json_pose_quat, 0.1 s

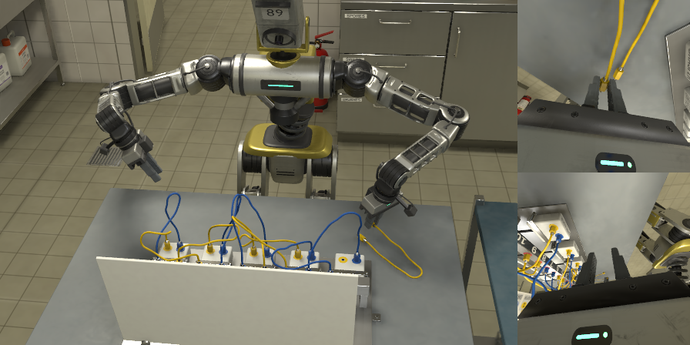R 379 -320 201, -9 47 -88, -98 -18 1, 28. L 350 284 54, -20 -21 -96, 71 -71 1, 15. Base. Camera 1820 221 1240, -81 -14 -57, -15 99 -4
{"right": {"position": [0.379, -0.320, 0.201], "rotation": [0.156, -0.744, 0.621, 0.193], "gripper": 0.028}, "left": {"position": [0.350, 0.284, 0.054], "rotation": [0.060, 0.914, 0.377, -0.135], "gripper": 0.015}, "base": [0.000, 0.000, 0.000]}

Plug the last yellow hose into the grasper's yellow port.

{"left": {"position": [0.356, 0.268, 0.089], "rotation": [0.077, 0.924, 0.356, -0.114], "gripper": 0.000}}
